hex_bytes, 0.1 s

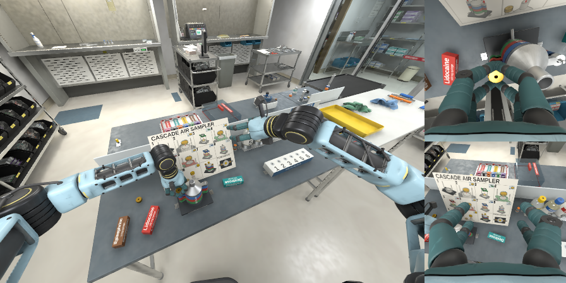R 110 318 417, -42 57 70, 86 0 51, 83, tips 19 -50 131, 19 49 131, -19 49 131, -19 -49 131. L -145 569 309, 6 100 2, 97 -7 22, 0, tips 19 4 130, 19 -3 130, -19 -5 130, -19 6 131. Base. Camera 698, 0 68 74, 100 0 0

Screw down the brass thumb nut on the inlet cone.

8008008008008008004388008008008008008008008008008008008007FC80E8057ED805AC6FFF800800800800800800800800800800800800800800800
